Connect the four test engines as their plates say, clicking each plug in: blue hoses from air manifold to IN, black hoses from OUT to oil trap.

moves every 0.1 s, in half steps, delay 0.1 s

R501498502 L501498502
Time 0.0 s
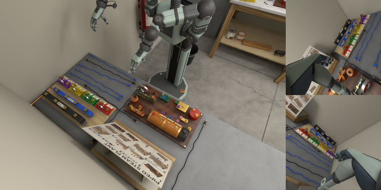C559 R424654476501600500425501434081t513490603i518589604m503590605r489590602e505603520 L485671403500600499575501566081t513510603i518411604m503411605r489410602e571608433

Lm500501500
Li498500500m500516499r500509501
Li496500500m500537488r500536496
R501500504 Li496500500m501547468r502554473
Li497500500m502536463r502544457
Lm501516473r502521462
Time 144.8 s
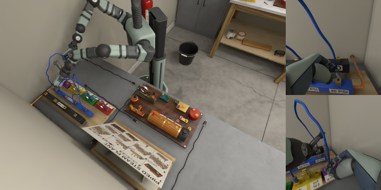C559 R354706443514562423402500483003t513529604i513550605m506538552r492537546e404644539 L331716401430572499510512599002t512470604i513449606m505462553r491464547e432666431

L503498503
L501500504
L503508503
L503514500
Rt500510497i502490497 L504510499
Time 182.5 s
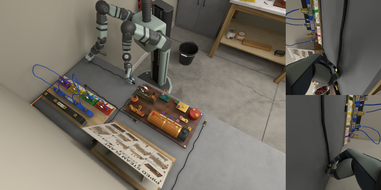C559 R367747491445576534448500415006t512527605i513554606m505537562r492534556e424645516 L468747427555576465553501585001t513471603i513450604m506464557r491466551e471648459

Ri501492499
Rt501509497i502488496m500500499r500500499 Lm500499498r500499498
Rt502518492i504479491m500500497r500500497
Rt503526487i505473486
Rm500500497
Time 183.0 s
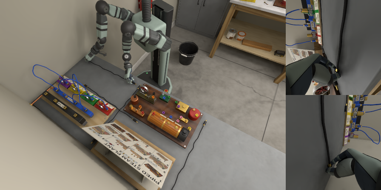C559 R367747491445576534448500415001t512530605i513551606m505537561r492534555e424645516 L468746427555576465553501585002t513471603i513450604m506463553r491466548e471648459

Ri504473487m500500497r500500498 Lr500499499
Rt504524489r500500498
Rm500500497r500500498
hold
Rt505524489m500500498r500500498
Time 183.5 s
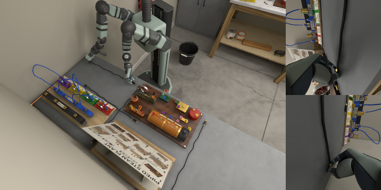C559 R367747491445576534448499415000t511531604i513551606m505537556r492534551e424645516 L468746427555576465553501585002t513471603i513450604m506463553r491464547e471648459

Rm500500498r500500498
hold
Rm500500498r500501498
L503500500
R504496502 L501494502501500502500
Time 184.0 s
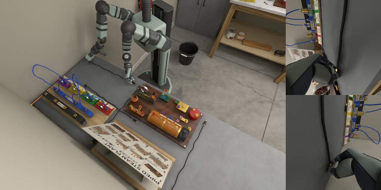C559 R367747491445576534448500415000t512531604i513551606m505537554r492534548e424645516 L468746427555576465553501585002t513471603i513450604m506463553r491464547e471648459

R504488502499502498500 L501486502503500503500
R504474499493504498500t504521491i505476490m500501499r500501499 L498474501502500506500t502487496i503514495m500499499r500499500
R503460497489508496500t503514495i503483494 L497462500503498510500t501494498i501507497
R499454496485510495500t502511496i502486495 L492454494506496516500
R495454494479514491500 L488454486508496519500
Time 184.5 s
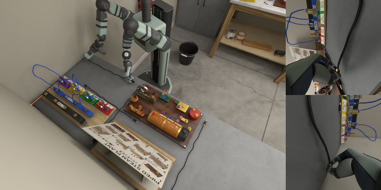C559 R367741491448579532444496417002t513531604i513551606m505538553r492536547e425641519 L467740427550580468553501585003t513471603i514450604m506462552r491464547e476643458

R489458491475516490500 L485458479510496523500t501492498i501508498
R482460489472518489500t502513496 L482460473509496526500
R480464489471520491500 L481462469511494528500
R480464489470520489500 L480464470512494529500
R481464487470520489500e482496537 L480464470510494531500t501491498i501510497
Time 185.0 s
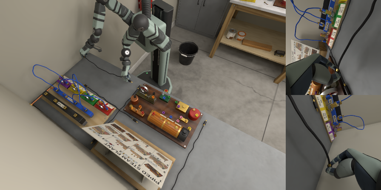C559 R363731488460590518430483430002t513530605i513551606m505538552r492536547e424635529 L461730421531592478548504588003t513471604i513449605m506462552r491464547e492632449

R481464487470520489500 L477462470509494529500
R484466485470520489500 L472460471511494528500
R487464482470520489500 L468458475512496529500
R490462479471520491500 L466456476510496531500
R490462477470520489500 L462454474510494531500
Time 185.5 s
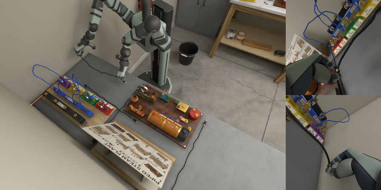C559 R359722482471596498417474451002t513530605i513551606m505538552r492536547e421634538 L453719413506599490542507590003t513472604i513450605m506462552r491464547e509629439

R493464474470520489500 L459454477512494529500
R493464474470520489500 L458452478512494529500
R493464474470520489500 L459450477509494529500
R495464475470520489500 L459448480509496529500
R498464473470520489500 L457442481512496529500e520512477
